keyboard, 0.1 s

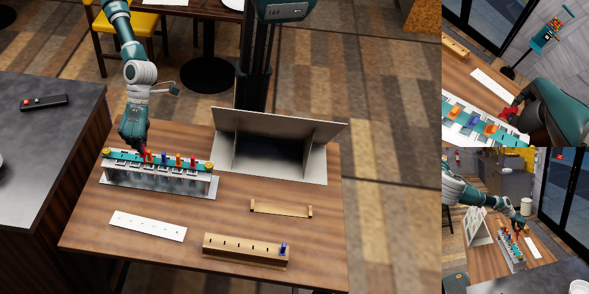R -202 891 769, 0 100 0, -18 0 -98, 4, tips 15 32 124, 16 58 125, 7 45 62, -10 42 56, -22 42 51. Base. Camera 1099, 3 75 66, 100 -4 0

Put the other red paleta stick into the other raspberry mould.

> a11 f3 w10 x4
